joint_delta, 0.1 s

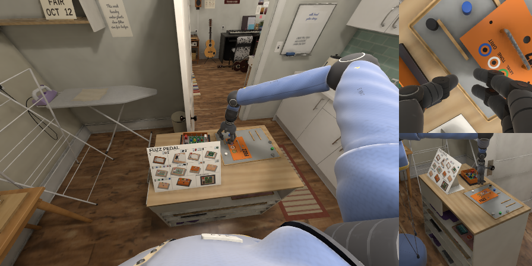R joints 96 41 -124 99 -58 -2 -84, 762 -294 95, 4 0 -100, -63 -78 -3, 23, tips 0 -23 177, 15 22 178, -15 21 178. Torso joints 868. Base. Camera 138 -18 863, 68 -9 -73, -13 -99 0

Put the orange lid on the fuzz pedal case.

R496542502507501490309499t500500500i500500500m500500500 B500500500
